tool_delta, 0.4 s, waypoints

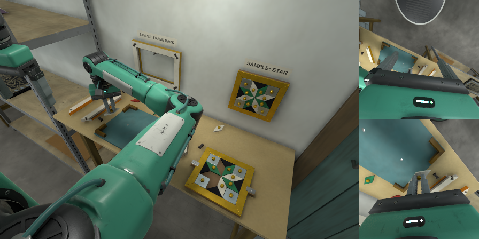R -277 501 595, 0 100 0, -93 0 -36, 11. L -356 266 351, 0 100 0, -98 0 20, 110. Camera 1325, 3 68 73, 100 -4 0

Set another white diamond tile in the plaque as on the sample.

R621413501500500530489 L500499500500500500500
